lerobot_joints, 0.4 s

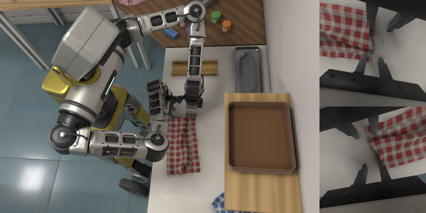R joints 68 -14 -112 95 56 -84 104, 244 123 25, 22 -2 -98, 24 -97 7, 32. L joints 88 39 -126 113 78 -53 -89, 331 145 26, -8 -9 -99, -25 97 -7, 32. Torso joints 444. Base. Camera 592 -376 1222, -30 38 -88, 92 34 -17
{"right_j1.pos": 67.5, "right_j2.pos": -14.5, "right_j3.pos": -112.3, "right_j4.pos": 95.4, "right_j5.pos": 55.6, "right_j6.pos": -83.7, "right_j7.pos": 104.3, "right_grip.pos": 29, "left_j1.pos": 87.6, "left_j2.pos": 38.8, "left_j3.pos": -126.1, "left_j4.pos": 113.2, "left_j5.pos": 78.4, "left_j6.pos": -52.6, "left_j7.pos": -89.4, "left_grip.pos": 29, "t1.pos": 443.6, "forward.pos": 0.0, "left.pos": 0.0, "turn_left.pos": 0.0}

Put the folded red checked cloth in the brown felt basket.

{"right_j1.pos": 69.1, "right_j2.pos": -12.3, "right_j3.pos": -107.9, "right_j4.pos": 99.8, "right_j5.pos": 58.7, "right_j6.pos": -84.8, "right_j7.pos": 103.8, "right_grip.pos": 32, "left_j1.pos": 91.6, "left_j2.pos": 38.5, "left_j3.pos": -124.6, "left_j4.pos": 114.4, "left_j5.pos": 82.5, "left_j6.pos": -57.8, "left_j7.pos": -89.9, "left_grip.pos": 30, "t1.pos": 443.6, "forward.pos": 0.0, "left.pos": 0.0, "turn_left.pos": 0.0}
